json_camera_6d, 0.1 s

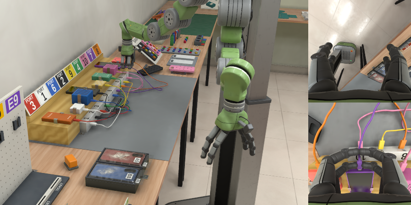R -157 -203 2435, -1 91 41, -22 40 -89, 0, tips 19 -7 131, 18 5 130, -18 11 130, -18 -12 130. L 225 154 1237, -3 91 41, -93 13 -36, 126, tips 18 74 147, 18 -74 147, -18 -74 147, -18 74 147. Base. Camera 893, 3 -91 -41
{"right": {"position": [-0.157, -0.203, 2.435], "rotation": [0.977, 0.096, -0.193, -0.215, 0.400, -0.891], "gripper": 0.000, "thumb": [0.019, -0.007, 0.131], "index": [0.018, 0.005, 0.130], "middle": [-0.018, 0.011, 0.130], "ring": [-0.018, -0.012, 0.130]}, "left": {"position": [0.225, 0.154, 1.237], "rotation": [0.378, 0.385, -0.842, -0.926, 0.131, -0.355], "gripper": 0.126, "thumb": [0.018, 0.074, 0.147], "index": [0.018, -0.074, 0.147], "middle": [-0.018, -0.074, 0.147], "ring": [-0.018, 0.074, 0.147]}, "base": [0.000, 0.000, 0.000]}

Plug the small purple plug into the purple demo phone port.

{"right": {"position": [-0.163, -0.205, 2.435], "rotation": [0.977, 0.098, -0.191, -0.214, 0.400, -0.891], "gripper": 0.000, "thumb": [0.019, 0.014, 0.113], "index": [0.018, -0.025, 0.103], "middle": [-0.018, -0.018, 0.105], "ring": [-0.018, 0.018, 0.105]}, "left": {"position": [0.226, 0.154, 1.237], "rotation": [0.378, 0.385, -0.842, -0.926, 0.131, -0.355], "gripper": 0.126, "thumb": [0.018, 0.074, 0.147], "index": [0.018, -0.074, 0.147], "middle": [-0.018, -0.074, 0.147], "ring": [-0.018, 0.074, 0.147]}, "base": [0.000, 0.000, 0.000]}
